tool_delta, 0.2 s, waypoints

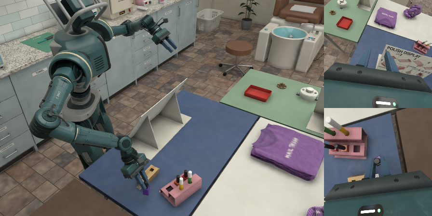R -89 940 755, 40 87 -29, -58 0 -81, 15. L 49 647 1461, 69 61 -39, -50 0 -87, 40. Base. Camera 1841, -1 59 81, 100 2 0

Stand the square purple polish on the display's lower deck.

R530462502483499531485 L500500500 B500500500
